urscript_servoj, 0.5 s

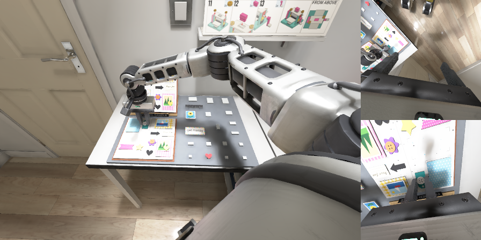R joints 87 26 -106 72 -87 72 -98, 531 -155 850, 0 0 -100, 60 80 0, 19. L joints 144 26 -112 88 -43 97 -124, 388 110 1228, 0 0 -100, 0 100 0, 110. Torso joints 412. Base. Head -35 46. Camera 106 -46 1286, 57 -40 -72, -57 -82 0
servoj([1.5146, 0.4582, -1.8545, 1.2555, -1.5247, 1.2620, -1.7050]) # right
rq_move(211) # right
servoj([2.5173, 0.4569, -1.9575, 1.5440, -0.7521, 1.7012, -2.1685]) # left
rq_move(0) # left
set_torso([0.412])
set_base([0.000, 0.000, 0.0000])
set_head([-0.6097, 0.8049])

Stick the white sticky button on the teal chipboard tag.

servoj([1.4964, 0.4529, -1.8591, 1.2412, -1.5340, 1.2457, -1.7089]) # right
rq_move(223) # right
set_base([0.000, 0.000, 0.0001])
